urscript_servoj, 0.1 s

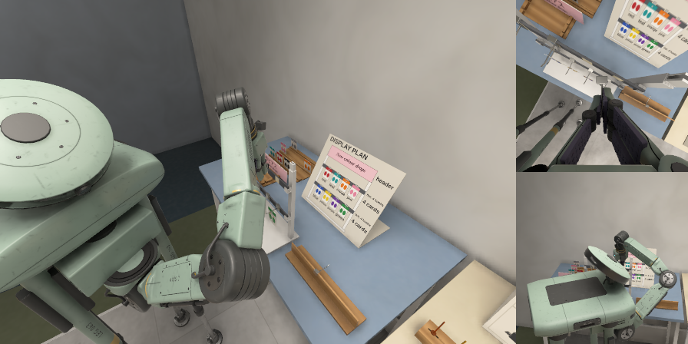R joints -5 122 -52 100 -60 105 33, 367 387 314, 8 26 -96, 100 -3 8, 1. Torso joints 600. Base. Camera 681 -103 747, -44 67 -60, 86 51 -7
servoj([-0.0828, 2.1365, -0.9082, 1.7528, -1.0485, 1.8245, 0.5772])
rq_move(253)
set_torso([0.600])
set_base([0.000, 0.000, 0.0000])

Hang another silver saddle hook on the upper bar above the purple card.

servoj([-0.1853, 2.1639, -0.9325, 1.7493, -1.1159, 1.8217, 0.9511])
rq_move(255)
set_base([0.000, 0.000, 0.0001])
